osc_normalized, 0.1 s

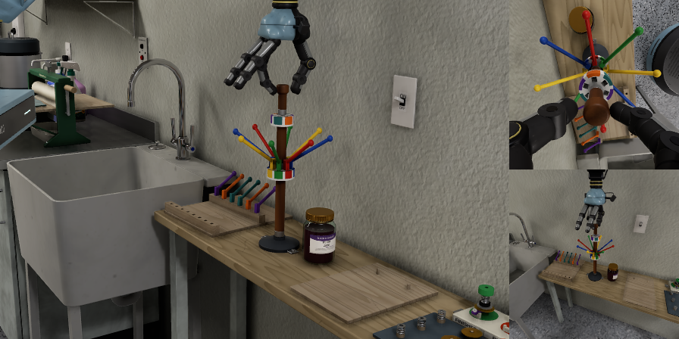R 763 165 400, 1 0 -100, -95 -31 -1, 35, tips 0 -31 176, 30 124 157, 0 28 178, -30 125 157. Camera 579 -1423 612, 7 96 -25, 100 -7 1

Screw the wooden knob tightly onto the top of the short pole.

[0.000, 0.000, 0.000, 0.000, 0.000, 0.000, 0.54, 0.000, 0.000, 0.000, 0.000, 0.000, 0.000, 0.000, 0.000, 0.000, 0.000, 0.000, 0.000]
